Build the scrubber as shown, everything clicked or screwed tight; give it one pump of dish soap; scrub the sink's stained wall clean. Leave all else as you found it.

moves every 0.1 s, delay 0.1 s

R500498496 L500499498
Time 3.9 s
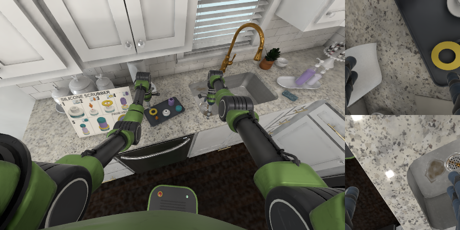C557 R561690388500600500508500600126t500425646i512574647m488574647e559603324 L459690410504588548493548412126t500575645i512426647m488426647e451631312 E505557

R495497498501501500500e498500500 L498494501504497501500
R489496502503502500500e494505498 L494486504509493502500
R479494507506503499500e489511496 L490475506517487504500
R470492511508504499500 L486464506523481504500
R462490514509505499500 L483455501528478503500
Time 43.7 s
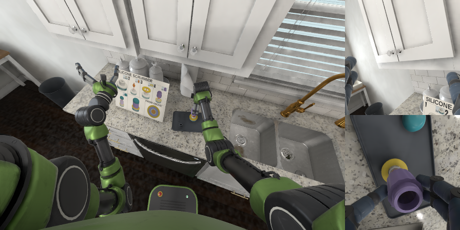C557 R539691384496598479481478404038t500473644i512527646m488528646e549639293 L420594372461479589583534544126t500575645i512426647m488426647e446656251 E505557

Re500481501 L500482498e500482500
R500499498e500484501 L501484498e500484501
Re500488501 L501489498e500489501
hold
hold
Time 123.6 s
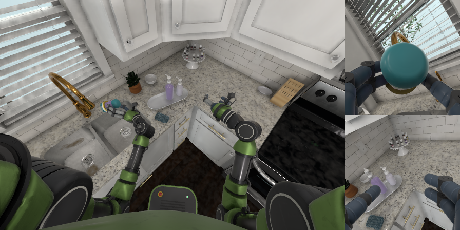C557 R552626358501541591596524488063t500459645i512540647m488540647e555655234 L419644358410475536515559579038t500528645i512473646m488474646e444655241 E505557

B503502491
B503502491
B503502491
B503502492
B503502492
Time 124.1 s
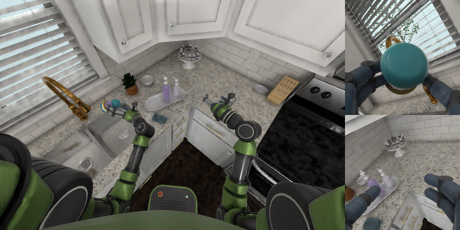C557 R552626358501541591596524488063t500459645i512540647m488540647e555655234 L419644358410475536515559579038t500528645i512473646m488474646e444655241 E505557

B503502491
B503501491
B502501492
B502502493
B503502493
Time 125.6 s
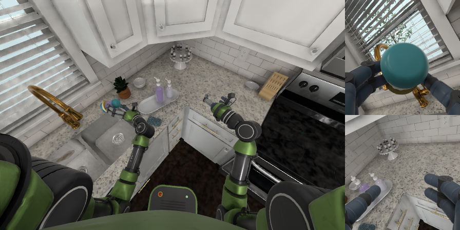C557 R552626358501541591596524488063t500459645i512540647m488540647e555655234 L419644358410475536515559579038t500528645i512473646m488474646e444655241 E505557

hold
B501501498
B502501494
B503502491
B502502493
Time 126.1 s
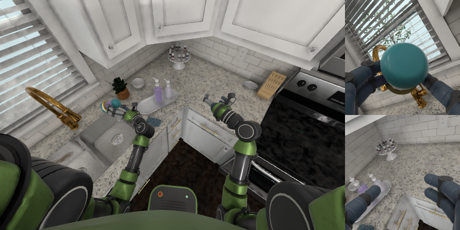C557 R552626358501541591596524488063t500459645i512540647m488540647e555655234 L419643358410475536515559579038t500528645i512473646m488474646e444655241 E505557

hold
hold
hold
hold
hold
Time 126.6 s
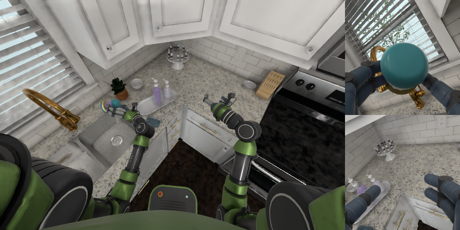C557 R552626358501541591596524488063t500459645i512540647m488540647e555655234 L419644358410475536515559579038t500528645i512473646m488474646e444655241 E505557

hold
hold
Lt500467486m500525492
hold
hold
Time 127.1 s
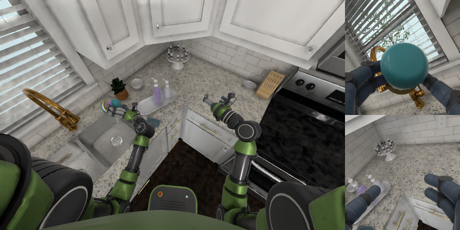C557 R552627358501541591596524488063t500459645i512540647m488540647e555655234 L419644358410475536515559579038t500528645i512473646m488473646e444655241 E505557

R500500498 L500500498
R500504499e500505501 L500504499e500505501
R500510499e500511501 L500510499e500511501
R500518499e500519501 L500517499e500519501
R500525499e500524499 L500524499e500524500
R500531499e499526497 L500531499e500526500
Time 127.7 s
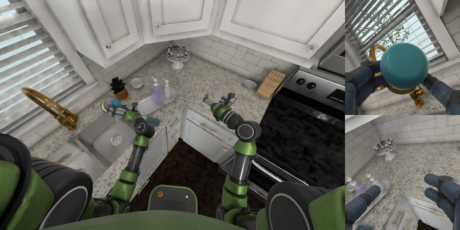C557 R552627358501541591596524488063t500459645i512540647m488540647e555655234 L419644358410475536515559579038t500528645i512473646m488473646e444655241 E505557

R500531499e499526497 L500531499e500526500
R500529498e500526498 L500529499e500526500
R500527498e500526499 L500526499e500526500
R500525498e500526501 L500524499e500526500
R500524499e500526501 L500524499e500526500
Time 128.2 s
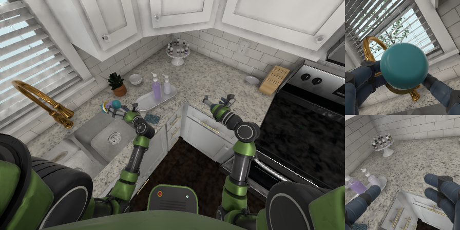C557 R552628358501541591596524488063t500459645i512540647m488540647e554655233 L419646358410475536515559579038t500528645i512473646m488473646e444655241 E505557

R500525499e500526501 L500525499e500526500
R500526499e500526500 L500525499e500526500
R500526499e500526500 L500525499e500526500
R500524498e500526501 L500524498e500526500
R500524498e500526501 L500525498e500526500
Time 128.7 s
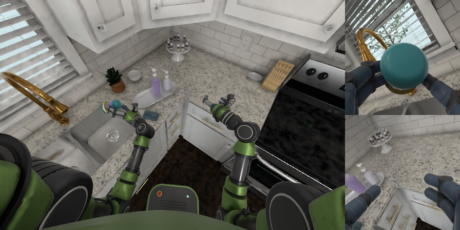C557 R552628358501541591596524488063t500459645i512540647m488540647e554655233 L419645358410475536515559579038t500528645i512473646m488473646e444655241 E505557

R500525499e500526501 L500525499e500526500
R500525499e500526501 L500524499e500526501
R500524499e500526502 L500523499e500526501
R500519499e501527504 L500520499e500526501
R500513499e501521505 L500514499e500521501
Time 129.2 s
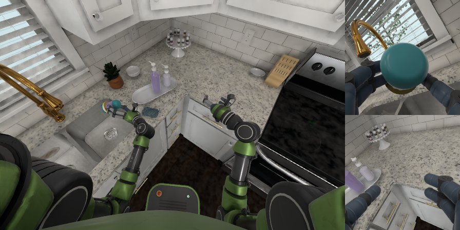C557 R552628358501541591596524488063t500459645i512540647m488540647e555655233 L419645358410475536515559579038t500528645i512473646m488473646e444655241 E505557

hold
R500502499
hold
hold
R498502504t500501500i500499500m500499500 L499500508503501492500
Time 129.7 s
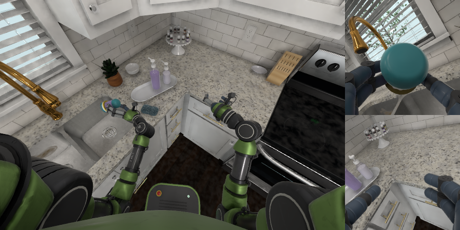C557 R552626358501541591596524488063t500459645i512540647m488540647e555655234 L419643358410475536515559579038t500528645i512473646m488473646e444655241 E505557

R496504510499499500500 L498500519506502483500
R493506517498498499500 L498500532510503473500
R490508522497497499500 L500500541513504466500
R488508526496497498500 L502501546514505462500
R486508528496497498500 L505501548514507460500
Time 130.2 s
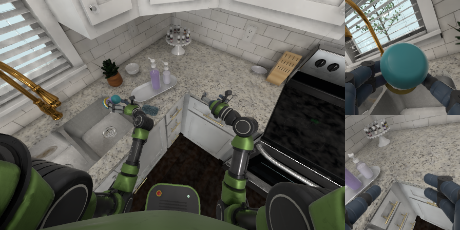C557 R550628363500543590597523489062t500460645i512539647m488539647e556656239 L418644368407496537531545584038t500528645i512473646m488473646e446656250 E505557

R483506528496497498500 L508501547513508459500
R481505529496497498500 L510501546513508459500
R479504530495496498500 L512502545512508459500
R477503531495496498500 L513502544511508459500
R474501532495496498500 L514502542510508459500
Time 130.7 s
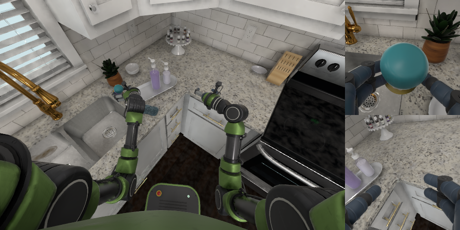C557 R543632376497549587598519492062t500460645i512539647m488539647e557655253 L422647388422540549554501584038t500528645i512473646m488473646e448654265 E505557

R471500531495496497500 L515502540509508458500
R469497531495496497500 L515502536508508458500
R467496530495496497500 L514501532508508458500
R465493530496496497500 L513501528507507458500
R463492529495496497500 L511501524505506457500
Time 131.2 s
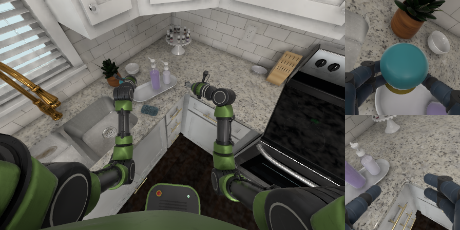C557 R531632389495555583599515497062t500460645i512539647m488539647e555651270 L429649406463569563550458576038t500528645i512473646m488473646e445651277 E505557

R461490528495496496500 L509500521504505457500
R460489526495496496500 L507500518503505457500
R459487524496497496500 L504500514503504457500
R458485523496497497500 L501498512502503457500
R458484521496497497500 L499498509501502457500
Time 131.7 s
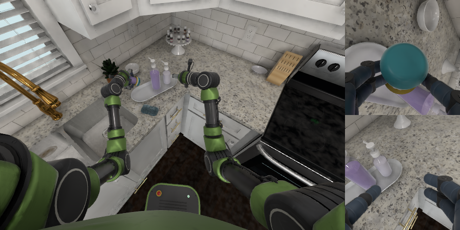C557 R514628401493562578600509501062t500460645i512539647m488539647e548643286 L434650415514572568519431570038t500528645i512472646m488473646e439649284 E505557

R458483520496497497500 L497497509501501457500
R459483518496497497500 L495497507500500457500
R460483517497497497500 L493497507500500457500
R461483516497497497500 L493496507499500457500
R463484515497498497500 L495496509499500457500
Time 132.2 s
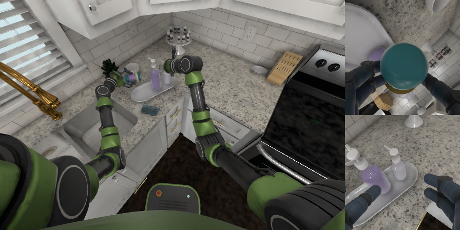C557 R496622410493567574600504505062t500460645i512539647m488539647e538632300 L434649419555549568474433569038t500528645i512472646m488473646e434646288 E505557

R467486516498498497500 L500494512498500457500
R471490517498498498500 L507492515498501459500
R480495517 L516490516498503465500
R489499514499499499500 L521489515498504474500
R496501509 L518491510499503484500
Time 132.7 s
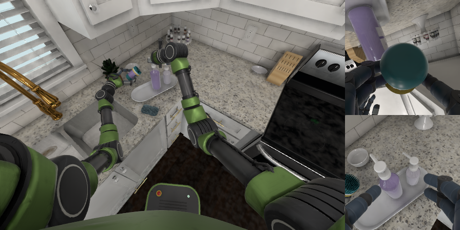C557 R482617418494570572600500508062t500460645i512539647m488539647e530621308 L435646425575509566442461571038t500528645i512472646m488473646e432643294 E505557

hold
hold
hold
hold
hold
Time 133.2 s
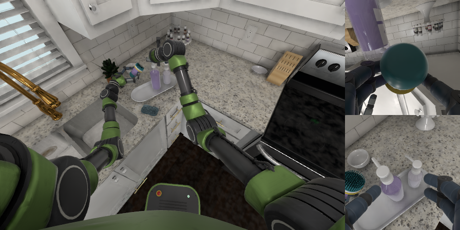C557 R480618421494570571600500508062t500460645i512539647m488539647e529618310 L439644428577499564439470573038t500528645i512472646m488473646e432641296 E505557

hold
hold
R503498498 L503497498
hold
hold
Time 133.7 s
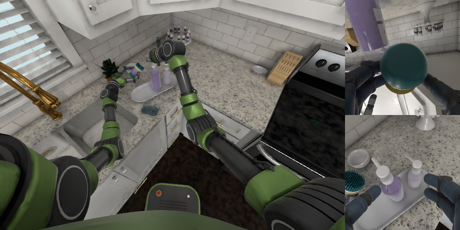C557 R481618421494570571600500508062t500460645i512539647m488539647e529618310 L439644428577499564439470573038t500528645i512472646m488473646e432641296 E505557

R502499498
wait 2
R500501506 L506499507500502500500
R499502514 L511499515500504500500
R498503520 L516499521500504500500
R498503522 L518500521500503500500
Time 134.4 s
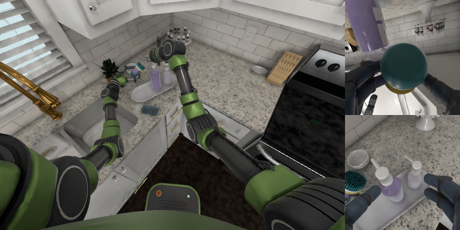C557 R481618423494570571600500508062t500460645i512539647m488539647e529617311 L441644430578499562440470574038t500528645i512473646m488473646e432640299 E505557

R498504521 L520500518
R499503519 L520498515
R499504513 L517497512
R500506507 L514497508
L508498504
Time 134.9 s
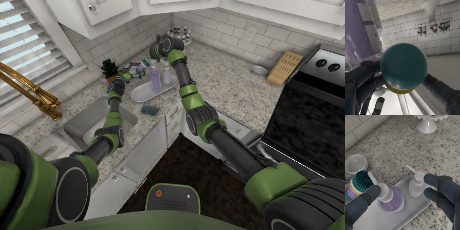C557 R479621431495570571600500508062t500460645i512539647m488539647e528609316 L449644438580499560442470576038t500528645i512473646m488473646e433634307 E505557

R501502500 L504499501
R501500499
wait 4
R501499498
hold
L501497497
Li500526491
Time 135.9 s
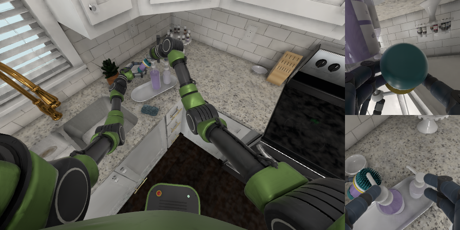C557 R479622433494570571600500508062t500460645i512539647m488539647e528609316 L450644440580499560442470576038t500528645i512473646m488473646e434633309 E505557

hold
L501498498
hold
R501499498
R501502498
R501506498
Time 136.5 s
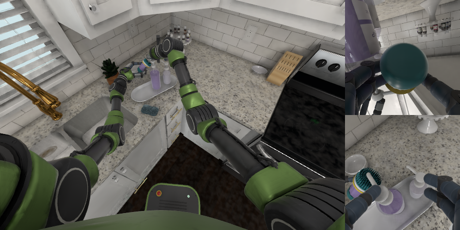C557 R479622433494570571600500508062t500460645i512539647m488539647e528609316 L450644440580499560442470576038t500528645i512472646m488473646e434633309 E505557

R501510498
R501512498
R501513498500501500500
R501514498
R501514499
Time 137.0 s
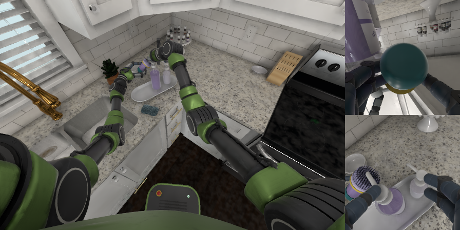C557 R479625433494569572600501507062t500460645i512539647m488539647e529610316 L450644440580499560442470576038t500528645i512472646m488473646e434633309 E505557

R501514499t500500501
R502513499
R502511499t500499501
R502505499
R501498499
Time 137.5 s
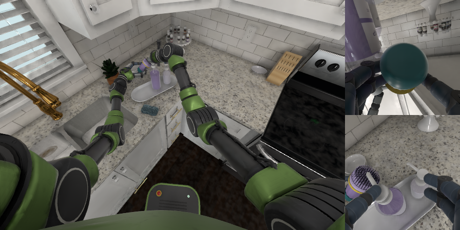C557 R479627433493568573600502507062t500460645i512539647m488539647e529611316 L450644440580499560442470576038t500528645i512472646m488473646e433633310 E505557

R501490499
R501484499
R501482498
R501483498 L501498498
R501487498
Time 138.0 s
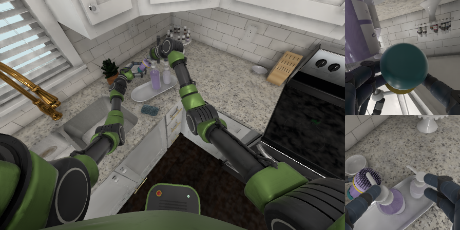C557 R479622433494570571600501507062t500459646i512539647m488539647e529609316 L450644440580499560442471576038t500528645i512472646m488473646e434633309 E505557

hold
hold
hold
hold
hold
R502497491 L496498494
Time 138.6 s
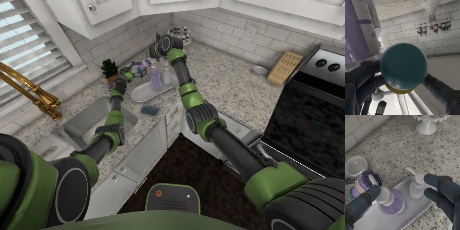C557 R479620432495570571600500507062t500459646i512539647m488539647e528608316 L450644440580499560442470576038t500528645i512472646m488473646e434633309 E505557

R503495483 L491498490
R503494477 L483498483
R503493475 L478498478
R503494475 L473498475
R503494476 L471499472501501502500
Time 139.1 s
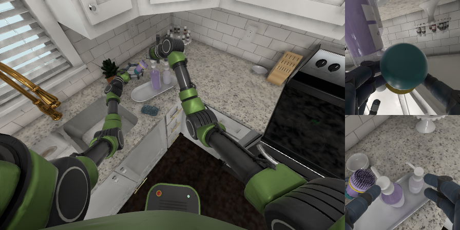C557 R480618425495570572600500507062t500459646i512539647m488539647e528614313 L444644435580499560442470576038t500528645i512472646m488473646e432636305 E505557

R505495478 L467499459506503511500
R508497479 L463500445511505521500
R512500481 L462507437514506531500
R516504482500500501500 L464514436515505538500
R520508484 L466522440514504542500
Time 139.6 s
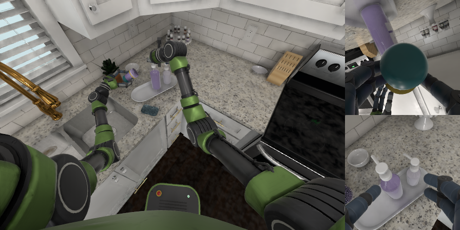C557 R482617417495570572600500507062t500459646i512539647m488539647e530620308 L429646415581513557456448574038t500528645i512472646m488473646e428643292 E505557

R522511486500501501500 L468526445512503543500
R523513487 L467528450511503544500
R523514487501501501500 L466528453510502544500
R524515487 L464527455510502544500
R524515487501501501500 L463525456509503544500
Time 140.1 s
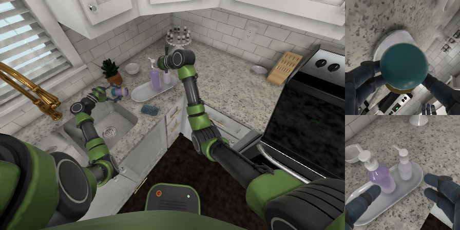C557 R491622412494569572600502506062t500459646i512539647m488539647e535628303 L414658393562551560502423563038t500528645i512472646m488473646e427649278 E505557

R524515486 L461523457508503544500
R525516486500501501500 L460520459507503544500
R526517485500501501500 L460517460507504544500
R526517485500501501500 L460513460506505545500
R527516484501502501500 L460509460505506545500
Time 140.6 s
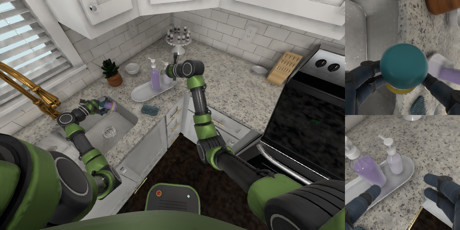C557 R501629406494569573600503505062t500459646i512539647m488539647e541636296 L396668376523572566553434553038t500528645i512472646m488473646e431652267 E505557

R527516483 L460505460503506544500
R527516482501502501500 L461502460502507544500
R527516482 L463499460501508544500
R527516481501501502500 L465495461500510544500
R528516480501501502500 L468493462499511543500
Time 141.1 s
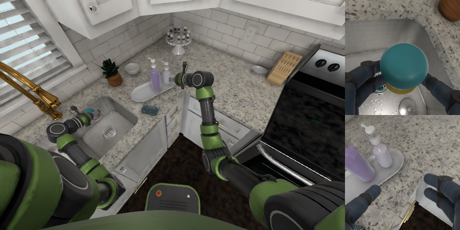C557 R513636400495568573600504503062t500459646i512539647m488539647e547643287 L378670359482570569588479543038t500528645i512472646m488473646e436654259 E505557

R527515478501502502500 L470491462497512543500
R527514477 L472489462496513543500
R527514476501502501500 L475488463494514542500
R527513475501502501500 L477487464492515541500
R526513474501502502500 L480488464490516540500
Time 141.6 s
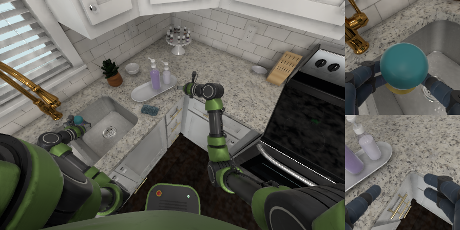C557 R524643391495566575600507501062t500459646i512539647m488539647e552649276 L364666344456553573589539525038t500528645i512472646m488473646e441655253 E505557

R525512473502502502500 L482488465488517540500
R525511472502502502500 L484490465486518539500
R524509470502502501500 L485491466484519538500
R523508470501502501500 L485492466482519536500
R521507470501503502500 L485495466480520535500
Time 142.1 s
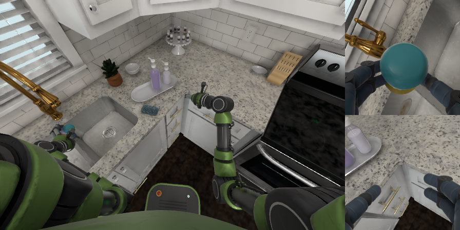C557 R534648379495564576600509498062t500459646i512539647m488539647e556653261 L356662329450539577555584493038t500528645i512472646m488473646e446656250 E505557

R520506470501503502500 L484497466478520534500
R519504469502503502500 L484499466476520532500
R517503469 L482500465473519531500
R516501469502502501500 L480502464472519529500
R514500470502502501500 L477503463470518528500
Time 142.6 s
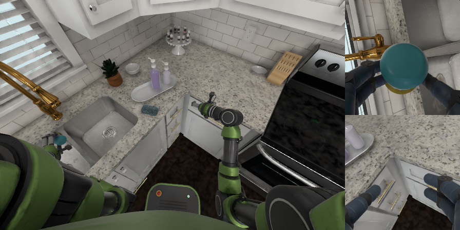C557 R542650367496563578599512495062t500459646i512539647m488539647e557655247 L349661315454543578503588453038t500528645i512472646m488473646e448656249 E505557

R514499470502502501500 L474504463469518527500
R512498471502502502500 L470503462467517525500
R511497472501502502500 L467502461466516524500
R509496473501502501500 L464500461464515523500
R508495474502502501500 L463499462464514522500
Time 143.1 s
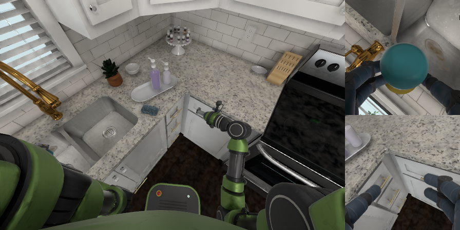C557 R547649355497561579599514493062t500459646i512539647m488539647e555655233 L337663299454560566459551425038t500528645i512472646m488473646e445656251 E505557

R506495478 L466496467469511519500
R505496483 L473496474476508514500
R503497490 L483496485485505509500
R502499495500501500500 L492497493
hold
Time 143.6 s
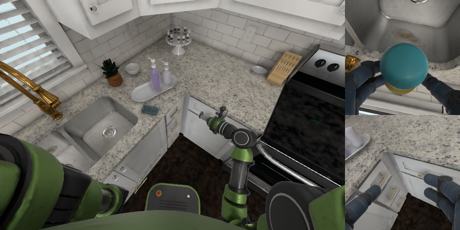C557 R549648348498559580598515491062t500459646i512539647m488539647e553654225 L325663287448571548441510420038t500528645i512472646m488473646e441655252 E505557

R501500499
hold
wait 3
R500500500 L501500501
hold
L500500500
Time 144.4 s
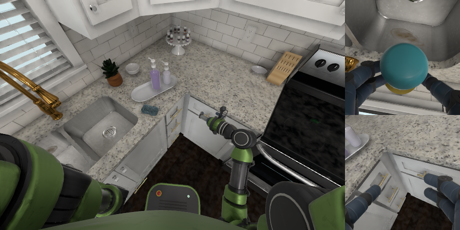C557 R549648348499560580598515491062t500459646i512539647m488539647e553654224 L325663287447571547441509420038t500528645i512472646m488473646e440655252 E505557

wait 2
L501499499
hold
R501500499 E509498
E533491
E565483
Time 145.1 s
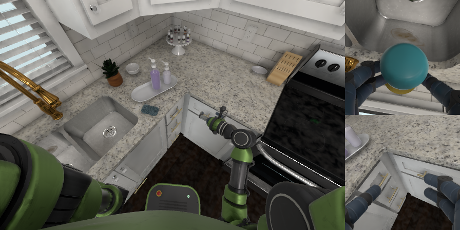C557 R550648347499560580598515490062t500459646i512539647m488539647e553654224 L325663289448571548440509421038t500528645i512472646m488473646e441655252 E505557

E591475
E601473
E589476
E559484
hold
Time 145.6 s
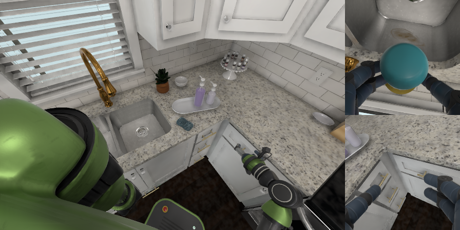C550 R593650314533560573585515449062t500459646i512539647m488539647e544656201 L364665355473571565412509453038t500528645i512472646m488473646e454657274 E530550

hold
hold
hold
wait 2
L493508503500500502500
L485518507499500504500
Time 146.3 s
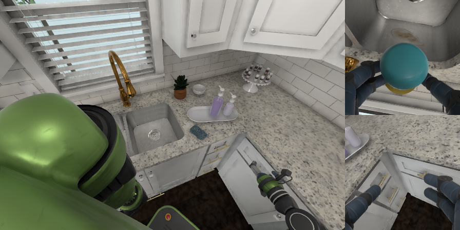C548 R601651303540560569579515441062t500459646i512539647m488539647e541657196 L378666368479571568408509463038t500528645i512472646m488473646e459658278 E536549

L475529512498500506500
L469537515497500507500
L465542518496500507500
L464544518496500508500
L464544518496500508500
